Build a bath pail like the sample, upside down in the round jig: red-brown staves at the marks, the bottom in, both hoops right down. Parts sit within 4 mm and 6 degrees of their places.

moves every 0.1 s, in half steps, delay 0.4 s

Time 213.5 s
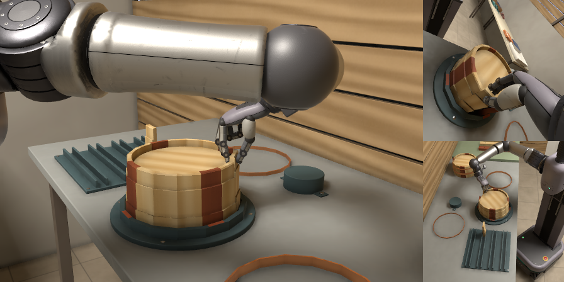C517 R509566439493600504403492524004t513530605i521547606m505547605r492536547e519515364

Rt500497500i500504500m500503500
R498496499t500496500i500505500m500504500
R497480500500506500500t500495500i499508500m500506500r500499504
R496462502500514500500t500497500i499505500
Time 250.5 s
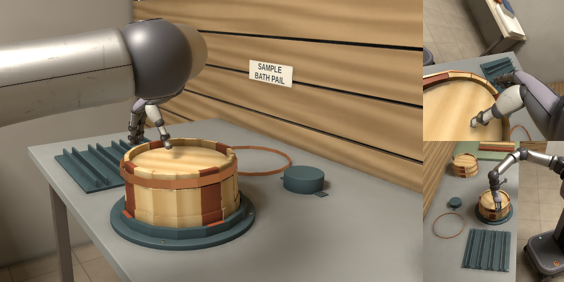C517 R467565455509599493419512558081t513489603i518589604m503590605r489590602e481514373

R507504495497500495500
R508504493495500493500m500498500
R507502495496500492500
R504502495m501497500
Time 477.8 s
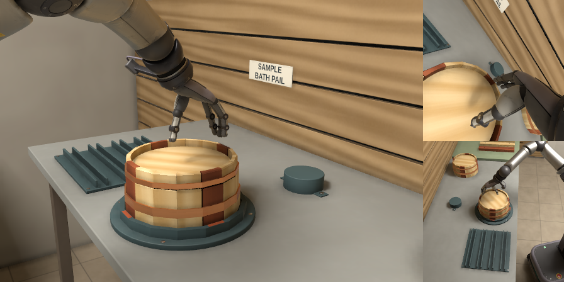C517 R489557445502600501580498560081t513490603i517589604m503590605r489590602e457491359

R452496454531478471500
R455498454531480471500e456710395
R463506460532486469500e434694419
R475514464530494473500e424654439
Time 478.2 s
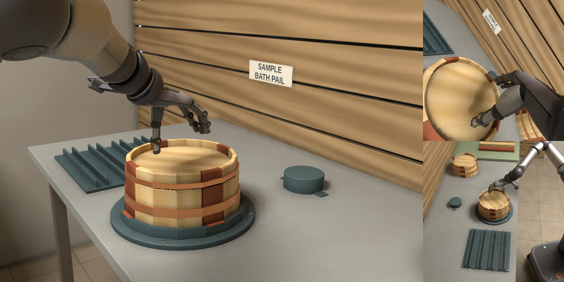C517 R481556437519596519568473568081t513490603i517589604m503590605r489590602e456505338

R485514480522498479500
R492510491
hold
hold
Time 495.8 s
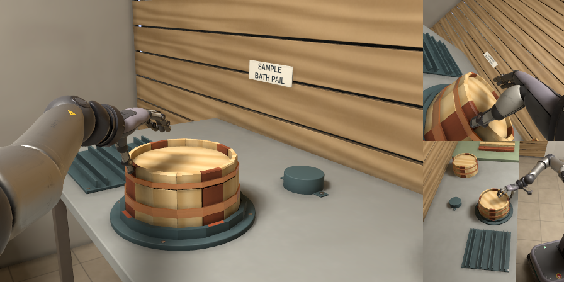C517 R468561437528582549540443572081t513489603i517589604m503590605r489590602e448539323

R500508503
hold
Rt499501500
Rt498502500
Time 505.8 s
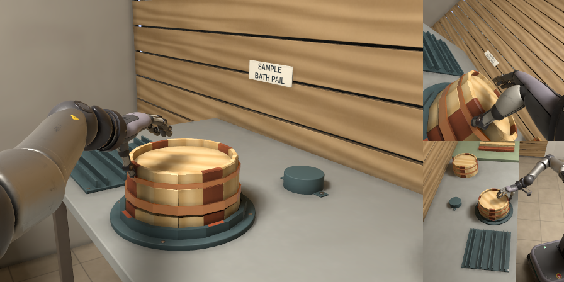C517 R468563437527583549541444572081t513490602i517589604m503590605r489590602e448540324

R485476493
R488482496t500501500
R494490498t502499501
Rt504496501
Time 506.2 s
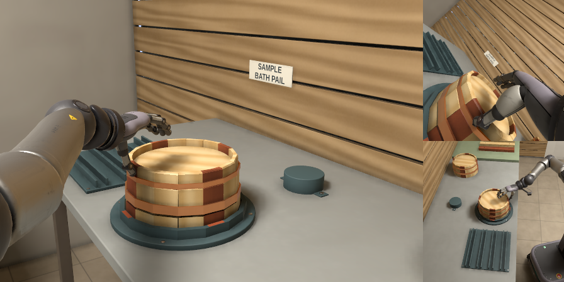C517 R467561437527583549541444572081t509493602i517589604m503590605r489590602e447541323

Rt504496501
Rt503497500
hold
hold
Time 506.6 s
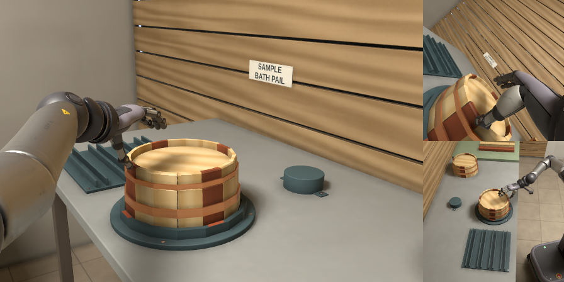C517 R466558436528583549540444572081t509493603i517589604m503590605r489590602e446541322

R499500504
hold
hold
hold
hold
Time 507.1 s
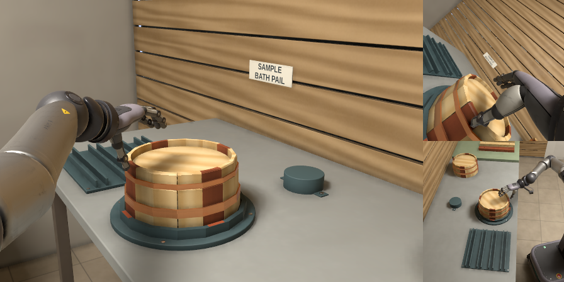C517 R466558436528583549540443572081t513490603i517589604m503590605r489590602e446541322

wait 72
R495474496496500502500
R492452491491500505500
R487436484487500507500
R488434477485500509500
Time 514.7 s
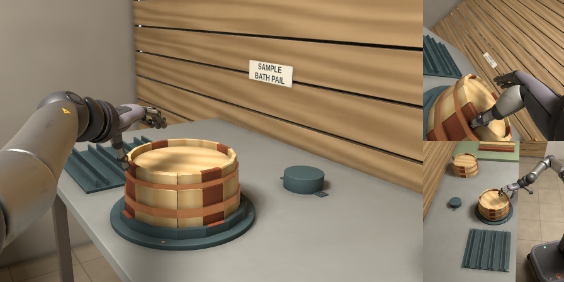C517 R466558436528583549540443572081t513490603i517589604m503590605r489590602e447541322

R493440458483500509500
R497448436480500512500
R498456422477500512500
R499458418476500514500
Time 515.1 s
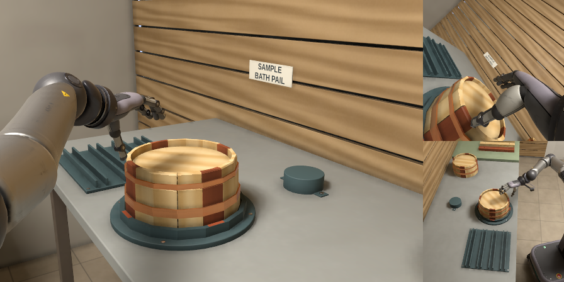C517 R465551434525586545542449575081t513490603i517589604m503590605r489590602e448537322

R499458418476498514500
R501460422476498514500
R500472446
R498486473491500505500
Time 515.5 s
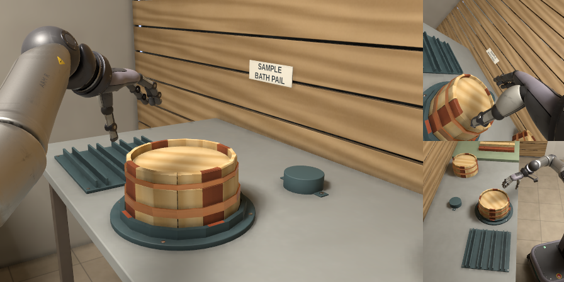C517 R465542422519592534545461580081t513490603i517589604m503590605r489590602e444542320

hold
hold
hold
hold
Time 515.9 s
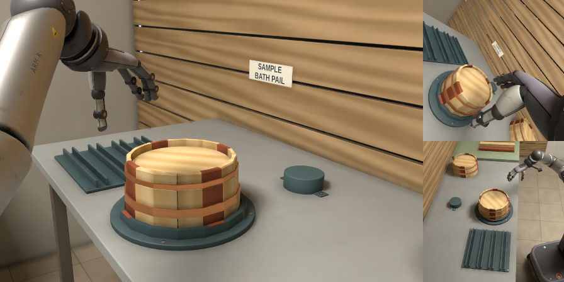C517 R465536410512597523547474584081t513490603i517589604m503590605r489590602e443543319

hold
hold
hold
hold
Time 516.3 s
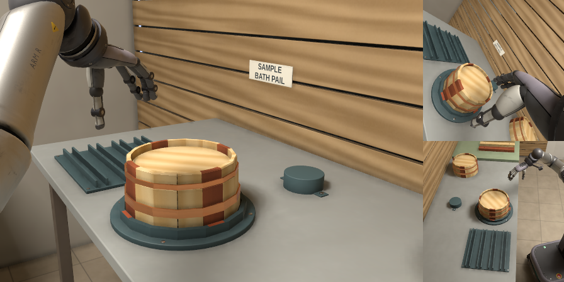C517 R464536409512597522547475585081t513490603i517589604m503590605r489590602e443543319

hold
hold
hold
hold
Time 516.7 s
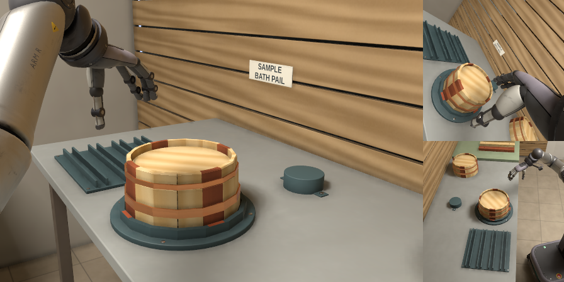C517 R464536409512597522547475585081t513490603i517589604m503590605r489590602e443543319

hold
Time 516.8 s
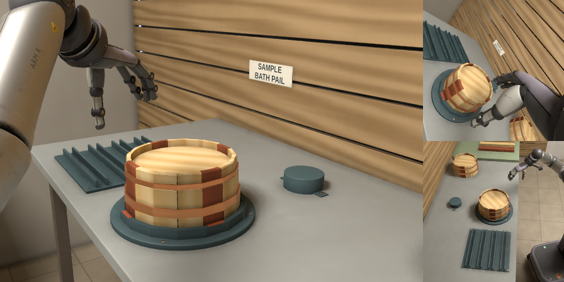C517 R464536409512597522547475585081t513490603i517589604m503590605r489590602e443543319

hold
hold
hold
hold
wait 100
done
